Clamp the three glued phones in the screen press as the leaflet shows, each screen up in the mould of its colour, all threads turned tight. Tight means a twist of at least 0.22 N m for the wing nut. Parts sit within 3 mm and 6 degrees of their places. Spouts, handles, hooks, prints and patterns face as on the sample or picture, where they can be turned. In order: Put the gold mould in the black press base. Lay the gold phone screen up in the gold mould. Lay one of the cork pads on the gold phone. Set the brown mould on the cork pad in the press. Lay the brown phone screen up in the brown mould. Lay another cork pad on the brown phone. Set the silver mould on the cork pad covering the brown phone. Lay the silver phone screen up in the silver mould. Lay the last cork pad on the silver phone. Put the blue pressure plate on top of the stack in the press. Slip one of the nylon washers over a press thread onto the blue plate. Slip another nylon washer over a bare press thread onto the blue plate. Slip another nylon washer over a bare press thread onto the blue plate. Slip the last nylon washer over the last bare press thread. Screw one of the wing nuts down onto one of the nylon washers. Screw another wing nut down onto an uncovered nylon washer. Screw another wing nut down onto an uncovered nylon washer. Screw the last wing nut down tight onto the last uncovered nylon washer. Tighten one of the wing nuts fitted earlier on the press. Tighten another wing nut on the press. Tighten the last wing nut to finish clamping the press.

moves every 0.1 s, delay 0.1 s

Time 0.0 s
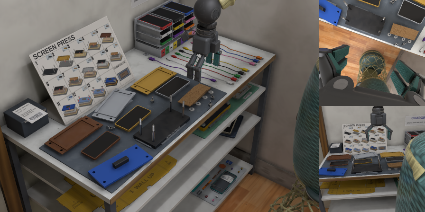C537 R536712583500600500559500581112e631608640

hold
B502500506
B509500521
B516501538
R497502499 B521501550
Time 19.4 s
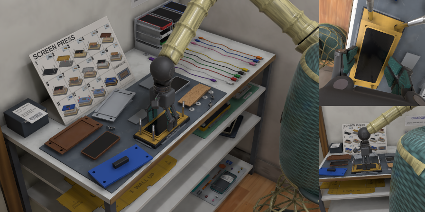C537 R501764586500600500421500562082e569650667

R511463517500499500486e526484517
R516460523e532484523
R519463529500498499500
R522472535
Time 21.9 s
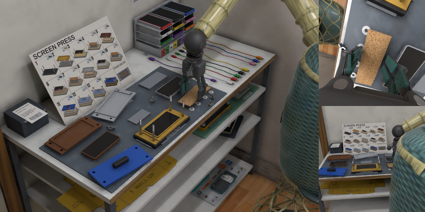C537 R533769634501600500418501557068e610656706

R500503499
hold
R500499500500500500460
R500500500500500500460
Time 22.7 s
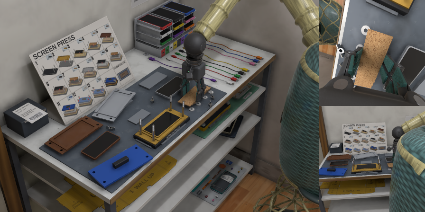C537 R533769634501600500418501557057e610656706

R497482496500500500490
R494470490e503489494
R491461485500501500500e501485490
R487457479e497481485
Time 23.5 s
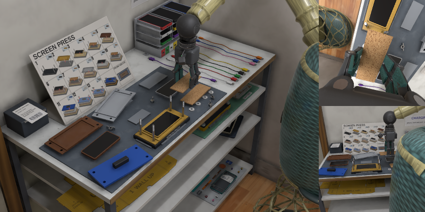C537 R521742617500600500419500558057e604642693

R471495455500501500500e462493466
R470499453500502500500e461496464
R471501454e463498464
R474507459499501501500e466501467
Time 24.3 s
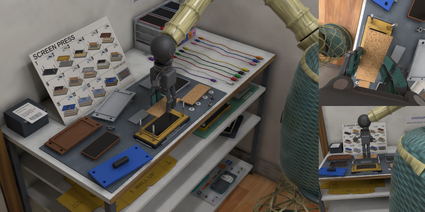C537 R501752586501600500421501561057e573644667

R499543499e484516497
R501531501
R501518501
hold
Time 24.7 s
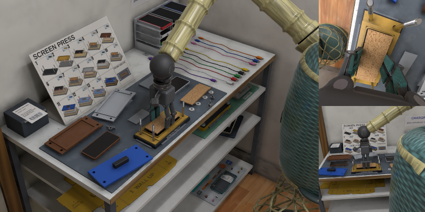C537 R500767586500600500421500562057e568650665

R500501500
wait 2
R501500500500501500511
hold
R500500500500500500500
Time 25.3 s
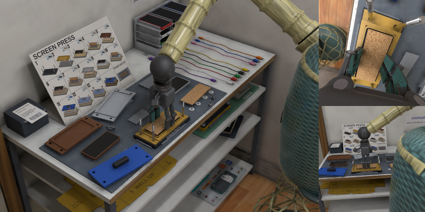C537 R501767586500600500422500562063e568650665

hold
R499499500
R497493499
R494486499
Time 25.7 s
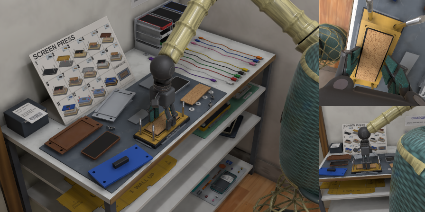C537 R500765586500600500422500562068e568649665

R487477498e502497499
R478470497500500500537e500498496
R468469496e495499491
R461470494e490502486
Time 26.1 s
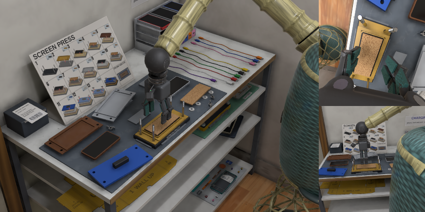C537 R490753585500600500422500562086e568648663

R457476493e485506482
R455483494e481510480
R452492494e477515477
R450500493e475519474
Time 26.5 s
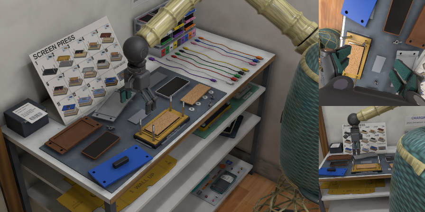C537 R473746583501600500422501562105e559653655

R449506492e474523473
R450510493e473527471
R451515493e474530470
R451518493501499502500e474534468
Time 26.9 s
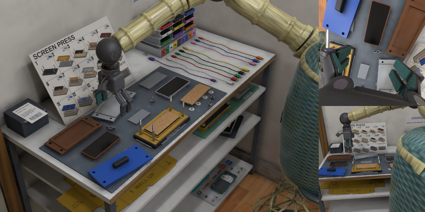C537 R451748580502600499422502562105e547665642

R450519493
R451520493
R457520494
R463521495
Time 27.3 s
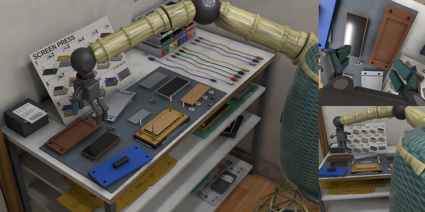C537 R430756578502600500421501562105e536682625

R474516496
R485511497
R493504500
hold
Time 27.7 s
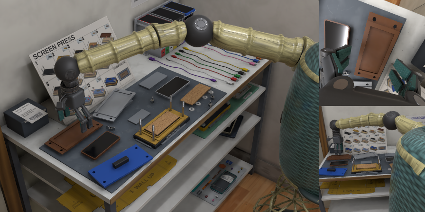C537 R420763577501600500421501562105e533691615

hold
R500500500
R500501500
R500508501
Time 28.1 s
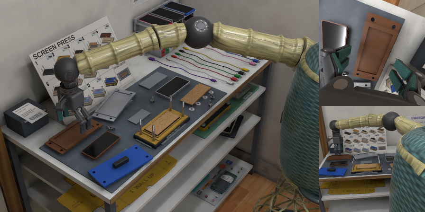C537 R420763577500600500421500562105e533691615

R500514502
R500520502
R500522502500501500500e496514503
R500517501
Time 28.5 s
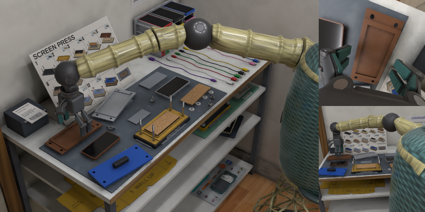C537 R420771578501600500422500562105e532695617

R499510500
R500504500
hold
hold
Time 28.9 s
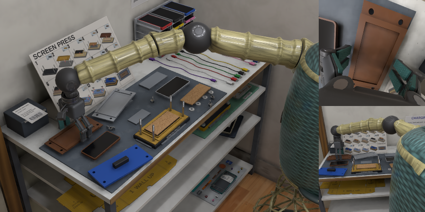C537 R420774578500600500422500562105e532697617

R501500500500500500460
R501500499500500500460
R500499499500500500460
R500500500500500500460
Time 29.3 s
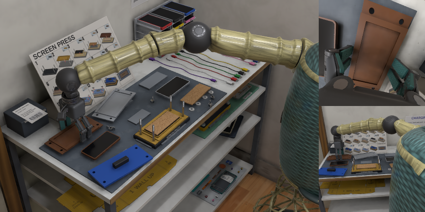C537 R420774578500600500422500562095e532697617

R500498500500500500490
R500493500500500500490
R501486500500500500490
R507477501
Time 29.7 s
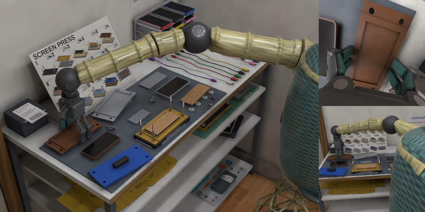C537 R420772578501600500422500562095e532695617

R514471502
R524471504
R534475505e516463537
R541477506499500499500
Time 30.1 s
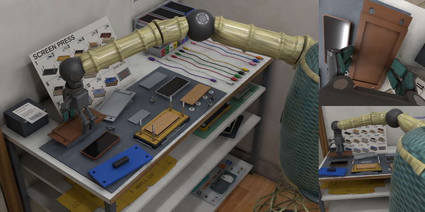C537 R428761579500600501422499562095e537681628

R546478507
R548479506
R548480506e525467533
R548482506e526471532
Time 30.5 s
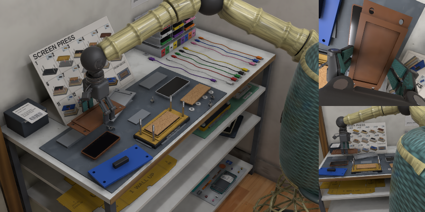C537 R447752581499600500422499562095e548664644

R549485507e526473530
R550490507e526476528
R550494507e526478526
R551497507e527480525
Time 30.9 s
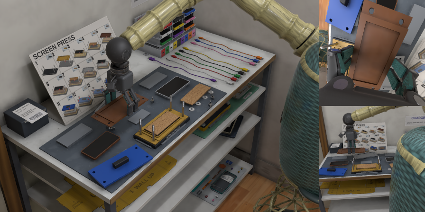C537 R469747583500600500422499562095e560652656

R551499507e526482523
R549501506e525485521
R546504506e522487519
R538508505
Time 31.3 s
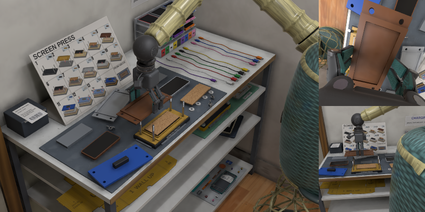C537 R491747586499600500422499562095e572645665

R527510504
R516510502
R507507501
hold
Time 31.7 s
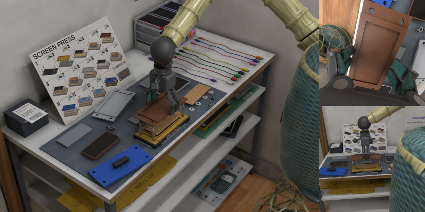C537 R501751587500600500422500562095e575643668

hold
R500500499
hold
R500499500
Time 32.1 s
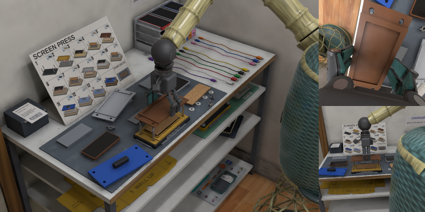C537 R501752587500600500422500562095e574644667

hold
hold
R500498500
hold
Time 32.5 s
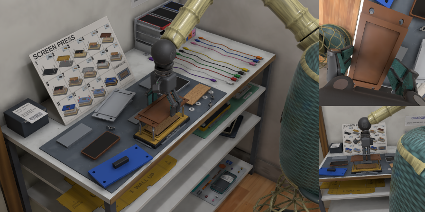C537 R501752587500600500422500562095e575643667

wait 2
R500500500
hold
R501502500
R501504500
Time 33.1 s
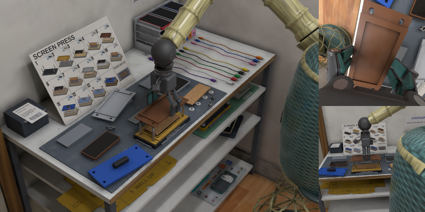C537 R501752587500600500422500562095e574644668

R500509499
R500514499e494509501
R500520500
R500523500
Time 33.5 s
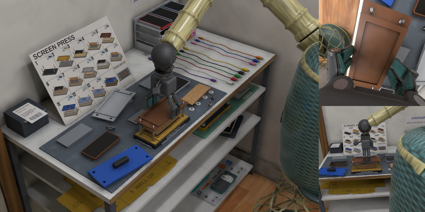C537 R501759587500600500422500562095e572647667

R500521500
R501519500500500500500
R501512499
R500505500
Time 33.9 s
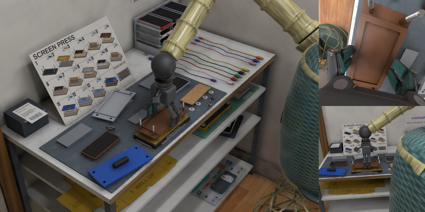C537 R502767587501600500422500562095e569650666

R500500500
hold
hold
hold
hold
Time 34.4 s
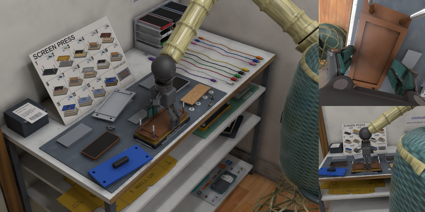C537 R502768587500600500422500562095e569650666

R500500499
hold
hold
hold
R501501500500500500510
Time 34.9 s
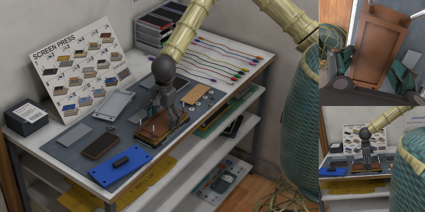C537 R502768587500600500422500562095e569649666

Re499504504
R500500500
hold
R499496499
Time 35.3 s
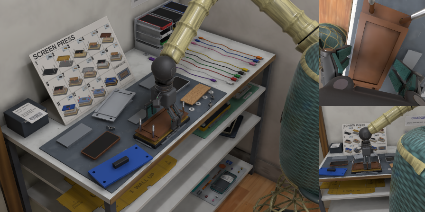C537 R502768587500600500422500562105e568650667

R497488497
R490478495
R482469491500499500500
R474467486500499500474e495497488
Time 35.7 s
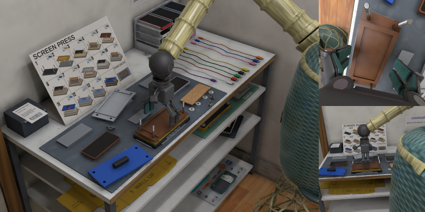C537 R496757584500600500421500562105e569648665

R466469482500499500500
R459477479
R455485477500499500500e476511471
R453493476e473517469
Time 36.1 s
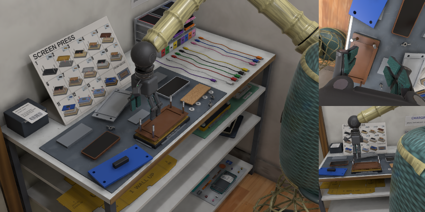C537 R480748577501600500421501561079e561650655

R451500475500499501500e471520465
R452506475500498501500e471523463
R454512476e472527463
R457520478500499501500e474531465
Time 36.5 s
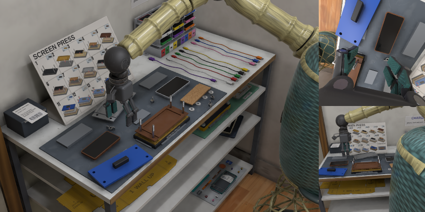C537 R457751565502600500419502559079e549660639

R462527481e476532468
R472527486e482527475
R482520491e489519484
R491511495500499502500
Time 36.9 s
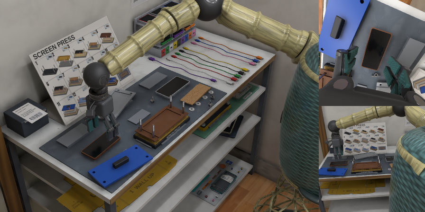C537 R446760560502600500419501559079e540673628

R497504498
hold
R500501500
hold
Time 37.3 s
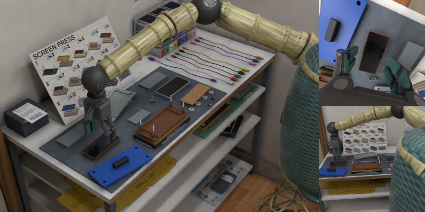C537 R445761560500600500419500558079e540673627

hold
R500506500
R500513501500501500500
R499520502
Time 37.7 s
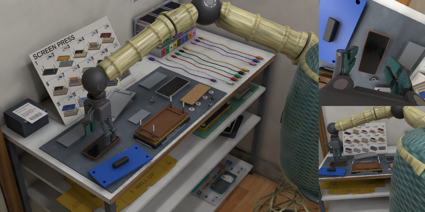C537 R445764560500600500419500558079e539674627

R499521502
R500516501
R500509500
R500504500
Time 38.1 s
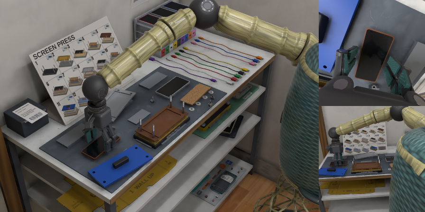C537 R445771560500600500419500559079e538678627

hold
hold
R500499500500500500460
R500500500500500500460
